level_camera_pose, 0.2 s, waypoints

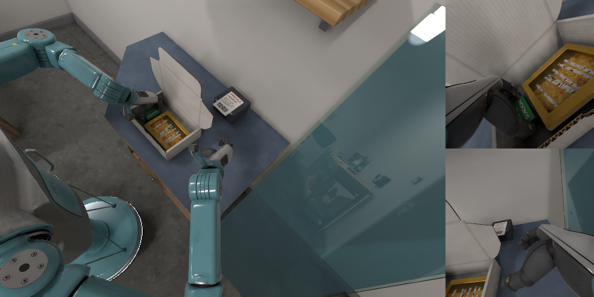R 49 589 310, -39 64 66, 90 12 42, 74, tips 15 2 124, 21 91 125, 4 91 126. L -183 713 501, 0 100 0, -71 0 -71, 55, tips 15 -12 124, 21 -82 126, 4 -82 125. Base. Camera 735, 14 88 45, 99 -16 0
R512647328461564566590512542074t500500500i500500500m500500500 L454678375500600500429500429055t500500500i500500500m500500500 B500500500

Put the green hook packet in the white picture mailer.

L455679375500600500429500429041t501489499i500508500m500505500
